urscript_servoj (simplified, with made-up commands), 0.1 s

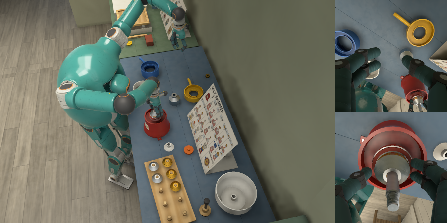R joints 110 28 -99 107 99 -64 132, 334 34 154, -1 0 -100, 82 -57 -1, 60, tips 0 -39 145, 12 38 147, -12 39 147. L joints 116 108 -100 117 -71 91 4, 332 422 324, 0 1 -100, 91 -42 0, 33, tips 0 26 145, 12 -25 146, -12 -24 146. Torso joints 487. Base. Camera 862 -899 1470, -27 57 -78, 92 39 -4
right: servoj([1.9164, 0.4926, -1.7235, 1.8698, 1.7319, -1.1083, 2.2958])
right: rq_move(133)
right: set_thumb([0.000, -0.039, 0.145])
right: set_index([0.012, 0.038, 0.147])
right: set_middle([-0.012, 0.039, 0.147])
left: servoj([2.0299, 1.8890, -1.7416, 2.0338, -1.2435, 1.5880, 0.0721])
left: rq_move(189)
left: set_thumb([0.000, 0.026, 0.145])
left: set_index([0.012, -0.025, 0.146])
left: set_middle([-0.012, -0.024, 0.146])
set_torso([0.487])
set_base([0.000, 0.000, 0.0000])

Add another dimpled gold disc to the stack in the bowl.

right: servoj([1.9252, 0.5034, -1.7147, 1.8774, 1.7429, -1.1168, 2.2882])
right: rq_move(126)
right: set_thumb([0.000, -0.040, 0.145])
right: set_index([0.012, 0.040, 0.147])
left: rq_move(188)
left: set_thumb([0.000, 0.025, 0.145])
left: set_middle([-0.012, -0.025, 0.146])
